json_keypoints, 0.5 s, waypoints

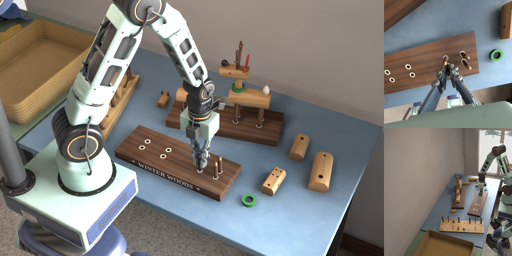R 328 -161 78, 0 0 -100, 1 -100 0, 10. Base. Camera -602 -708 1208, 63 38 -68, 51 -86 -2
{"arm": {"points": [328.9, -161.2, 198.3, 328.2, -145.8, 78.4, 328.7, -176.2, 78.3]}, "base": [0.0, 0.0, 0.000]}

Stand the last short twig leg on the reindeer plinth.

{"arm": {"points": [328.7, -161.2, 184.4, 328.1, -150.9, 64.4, 328.4, -170.9, 64.3]}, "base": [-0.1, 0.1, 0.000]}
